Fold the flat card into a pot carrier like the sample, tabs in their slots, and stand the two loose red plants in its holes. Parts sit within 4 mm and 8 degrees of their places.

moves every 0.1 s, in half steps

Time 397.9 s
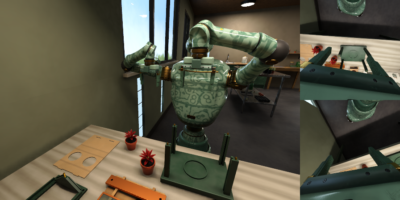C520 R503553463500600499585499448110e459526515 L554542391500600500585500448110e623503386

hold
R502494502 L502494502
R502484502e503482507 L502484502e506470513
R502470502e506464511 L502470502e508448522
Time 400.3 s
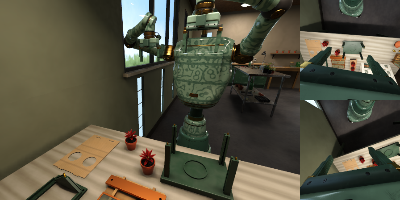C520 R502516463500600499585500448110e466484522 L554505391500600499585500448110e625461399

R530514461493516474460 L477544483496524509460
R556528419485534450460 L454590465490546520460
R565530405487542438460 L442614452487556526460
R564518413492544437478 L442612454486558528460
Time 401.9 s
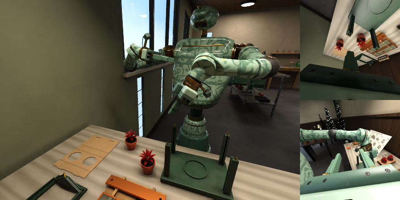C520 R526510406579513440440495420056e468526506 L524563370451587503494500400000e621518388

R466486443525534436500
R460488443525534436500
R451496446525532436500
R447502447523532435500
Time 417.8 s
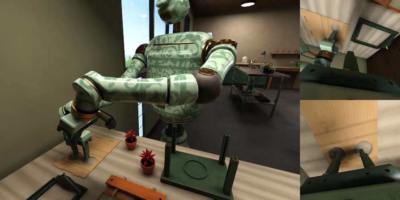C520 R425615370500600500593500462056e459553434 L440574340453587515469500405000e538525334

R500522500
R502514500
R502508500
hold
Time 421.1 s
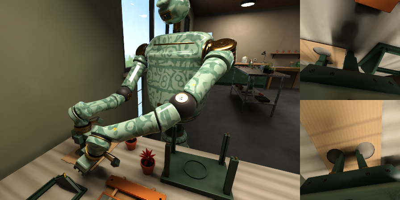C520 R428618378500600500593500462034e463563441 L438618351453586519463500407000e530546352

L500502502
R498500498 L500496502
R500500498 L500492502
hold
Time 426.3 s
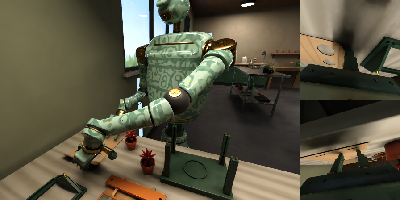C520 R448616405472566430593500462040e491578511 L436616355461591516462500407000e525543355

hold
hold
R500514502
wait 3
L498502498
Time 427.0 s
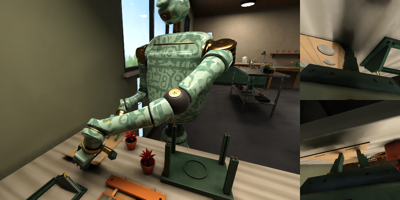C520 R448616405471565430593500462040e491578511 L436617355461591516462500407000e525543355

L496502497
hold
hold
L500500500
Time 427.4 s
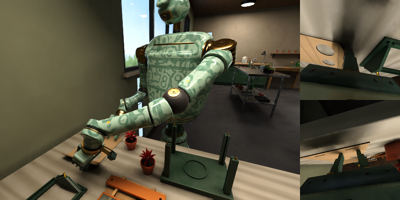C520 R448616405471565430593500462040e491578511 L436617354461591516462500407000e524543356

hold
R500516502 L503500507
R500520502 L506500520
R502522502 L510494524
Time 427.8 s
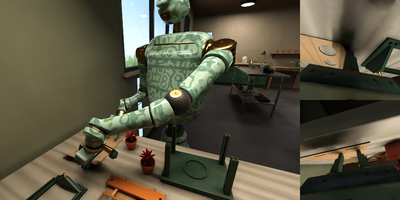C520 R448616405471565429593500462040e491578511 L437617357460591516462499407000e526543355

L508478522
R501524504 L505464517e514484470
L505456517
L506452520
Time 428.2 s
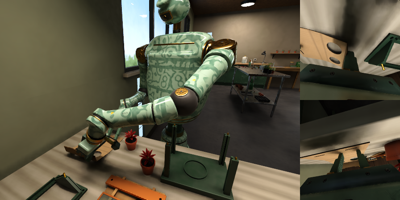C520 R448616405471564429593500462040e491578512 L439609361460591516462499407000e529541349

L508446524
L509444528
L510446534
L512452541
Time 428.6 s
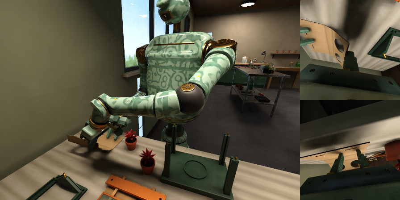C520 R448616405471564429593500462040e491578512 L441597367461591515462499407000e532536343

L516458546
L517464548
L518470552
L520476557
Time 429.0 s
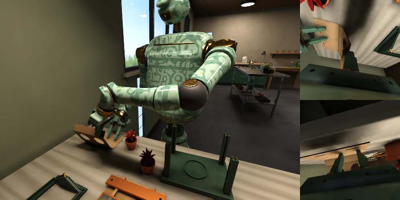C520 R448616405471564429593500462040e491578512 L446590377460591515462499407000e533533341

L519482559
L521490559
L521498561
L520504557
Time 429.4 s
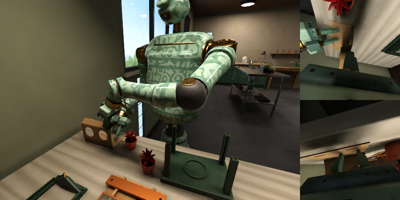C520 R448616405471564429593500462040e491578512 L450587388460590516462499407000e532532341

L517510550
L514518541
L512522533
L509528526
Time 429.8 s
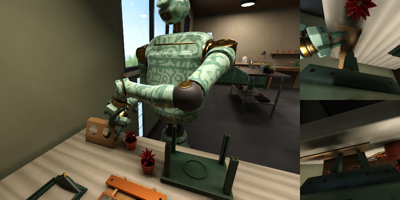C520 R448616405471564429593500462040e491578512 L454590399460590517462500407000e531535343

L508536522
L507542518498500498500
L504546513
L501540504
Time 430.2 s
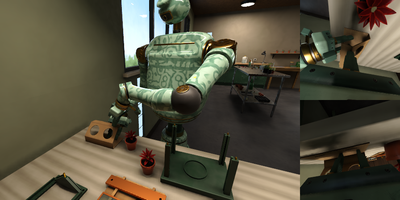C520 R448616406471564429593500462040e491578512 L456596404461590517462501408000e530539346

hold
hold
hold
R501504506
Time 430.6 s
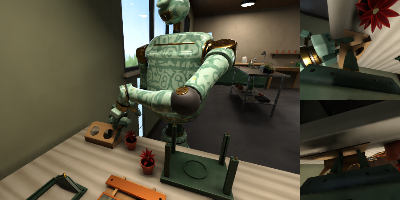C520 R448616406471564429593500462040e491578512 L457597404461590517462501408000e530540347

R501486515
R496462540509494498500
R493446570510486500500
R491444580514476501500 L500504500
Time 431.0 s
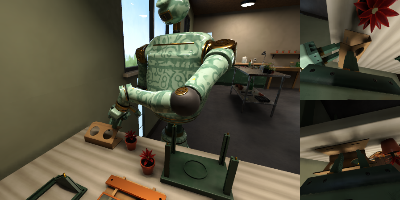C520 R447608416476569432595502469040e486574520 L456597404461590517462500408000e530540347

R487444569520468504500 L500508502
R482454539527458505500 L501514504
R479464514531448506540 L503518507
R476472497535444507540 L504522511
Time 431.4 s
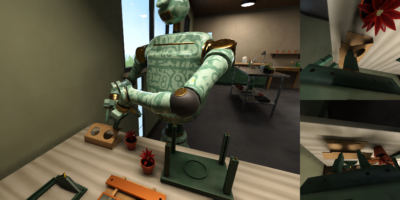C520 R444599423493581442600509501056e462561527 L457600406461591516462500408000e530541348

R475476491535442507540 L506522513
R476478489536442505538 L506520511
R478482486536444505500 L506518509
R479486480533444506500 L504516509
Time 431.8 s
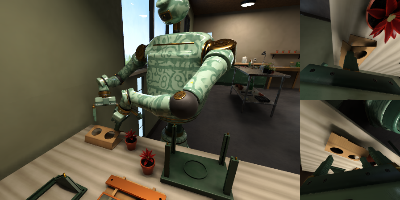C520 R439594420509593465590507544109e441554513 L458604408461591516462500407000e531544350

R483492472533444506500e455494396 L503510507
R486500465533444506500e465498385 L501506504
R490508455533444506500e475494379
R491514451533444508500e484490375
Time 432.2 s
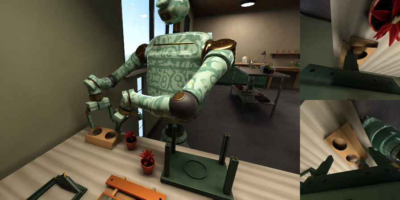C520 R436595413514599491568497574109e433552490 L458605409461591516462500407000e530545350

R493518452533446508500e495488379
R494526458527454507500
R494530466521466506500
R497522483511482504500
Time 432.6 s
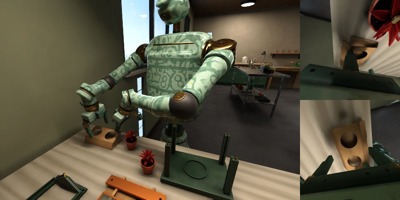C520 R435600404509598516540482590109e433551468 L458605409461591516462500407000e530545350

hold
hold
hold
R502500500500500500500
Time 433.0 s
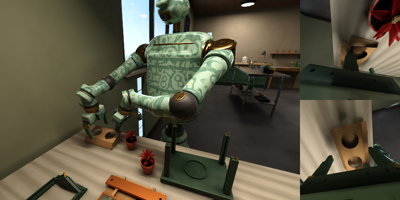C520 R435601404507598518537481591109e434551466 L458605409461591516462500407000e531545350

hold
R502502502
R505518515500502500500
R507534528
R507540526
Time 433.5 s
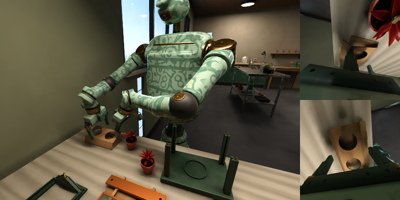C520 R436605406507598518538481591109e435553469 L458605409461591516462500407000e531545350

R505534515500502500494
R503526507
R501518504500500500489
R501514504
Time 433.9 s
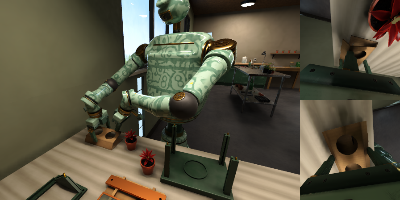C520 R436610408507598517538481590099e437556471 L458605409461591516462500407000e531545350

hold
R502508502500500500493
R502508502
R502506502502500498500
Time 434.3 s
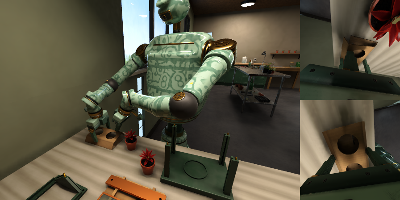C520 R436611408507598516539483591097e437557472 L458605409461591516462500407000e531545350

R502506502
R502506502504500499490
hold
R501506504502500498490
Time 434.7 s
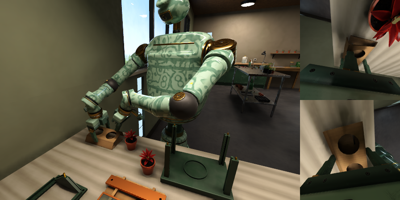C520 R436611408507598516539482591093e437557471 L458605409461591516462500407000e531545350

hold
R501508504502500498490
R502506502
hold
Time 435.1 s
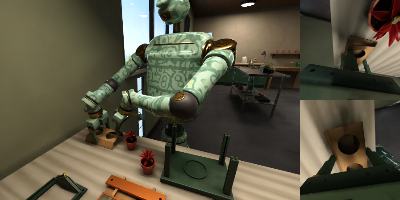C520 R436611408507599515539483591092e437557472 L458605409461591516462500407000e531545350

hold
hold
hold
R502504502504500499510
R500502500504500499518 L500500498
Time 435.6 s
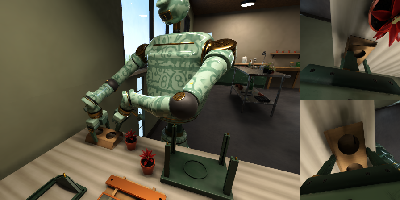C520 R436611408507599516539483591092e437557471 L458605409461591516462500407000e531545350

hold
R498500498 L500498498
R500502498
R500504498500500500497 L500500498
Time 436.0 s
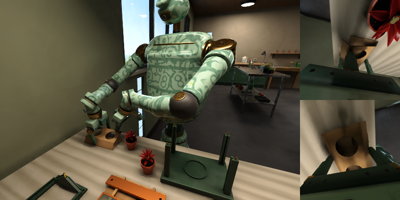C520 R436611408507598517538481590110e437556470 L458605408461591516462500407000e531545350

R499504496 L498500498
R499504496500500500495 L498500498
R499502496 L498498498
R499502496500500500493 L498500498
